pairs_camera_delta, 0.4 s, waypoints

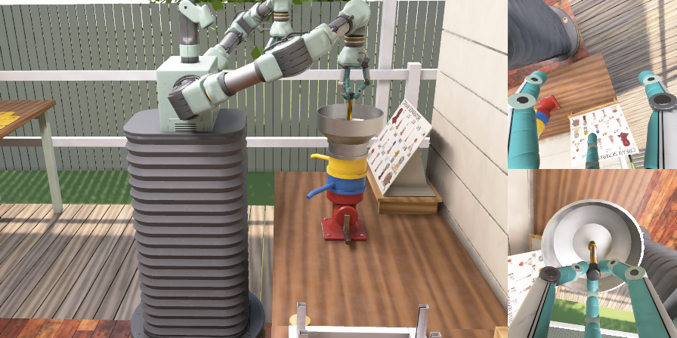R 304 -234 1642, 1 93 36, -95 -10 28, 16, tips 0 -15 146, 15 9 146, -13 7 146. L 109 -436 2090, 1 93 36, -11 -36 93, 142, tips 0 82 147, 70 -40 147, -71 -41 147. Base. Camera 861, -1 -93 -36

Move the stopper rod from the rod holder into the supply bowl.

R: position x=+0 y=+11 z=+4 rotation rx=+0.1 ry=+0.0 rz=+0.0 grip=-15 thumb thumb_x=+0 thumb_y=+12 thumb_z=-6 index index_x=-16 index_y=-9 index_z=-9 middle middle_x=+16 middle_y=-8 middle_z=-9 | L: position x=+0 y=+0 z=+0 thumb thumb_x=+0 thumb_y=+0 thumb_z=+0 index index_x=+0 index_y=+0 index_z=+0 middle middle_x=+0 middle_y=+0 middle_z=+0 | base forward=+0 left=+0 turn_left=+0.0
